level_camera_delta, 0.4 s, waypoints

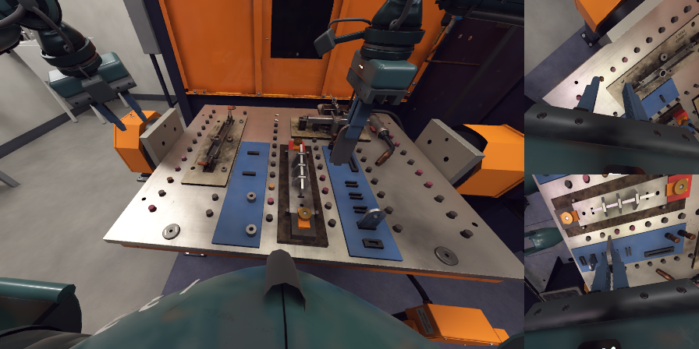R 172 177 297, -1 100 0, 10 0 100, 6. L -303 196 375, 3 96 27, 81 -18 56, 38. Base. Head 5 45. Camera 382, 0 71 71, 100 0 0

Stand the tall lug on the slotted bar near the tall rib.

R458479590501500499495 L500500500500500500500 B500500500 E499500
